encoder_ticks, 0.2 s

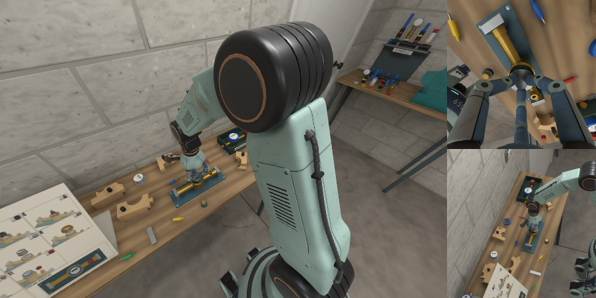R joints -5 16 114 -2 41 63, 419 33 91, 1 -1 -100, 53 -85 1, 16, tips 0 -16 146, 13 8 146, -14 8 146. Torso joints 266. Base. Camera 38 164 655, 56 -40 -73, -58 -81 0
1996,2230,3346,2031,2516,2769,16,0,-16,146,13,8,146,-14,8,146,266,0,0,2048

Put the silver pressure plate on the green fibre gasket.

1996,2233,3346,2032,2515,2769,1,0,-9,143,4,2,142,-5,2,141,266,0,0,2048
